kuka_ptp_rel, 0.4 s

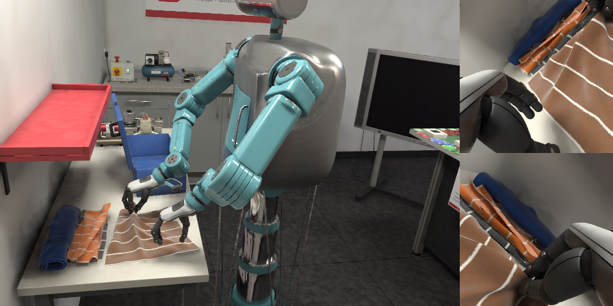R joints 45 23 -102 85 -18 -62 107, 446 -81 54, 30 2 -95, 95 8 31, 0, tips 15 35 125, 23 47 125, 4 50 125. L joints 48 36 -110 111 -5 -74 106, 325 128 68, 5 0 -100, -100 2 -5, 49, tips 15 -15 124, 21 -79 125, 4 -79 126. Torso joints 530. Base. Camera 405 1156 768, -21 -90 -37, -98 20 6

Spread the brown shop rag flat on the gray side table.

R: PTP_REL {A1 -1.36, A2 -0.09, A3 -1.55, A4 0.28, A5 -10.44, A6 -4.45, A7 5.63}
L: PTP_REL {A1 0.05, A2 0.04, A3 0.02, A4 0.11, A5 0.05, A6 -0.06, A7 -0.04}
L: GRIP(49.3)
